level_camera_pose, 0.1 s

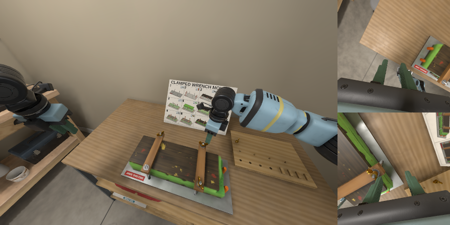R 196 429 334, 1 100 0, 57 -1 82, 54. L -366 314 272, 0 98 21, 100 0 0, 30. Base. Head 0 40. Camera 583, 0 64 77, 100 0 0
R549607334501600500557499582054 L408578318500598521600500500030 B500500500 E500500

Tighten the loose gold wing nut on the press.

R548607328501600500548499588054
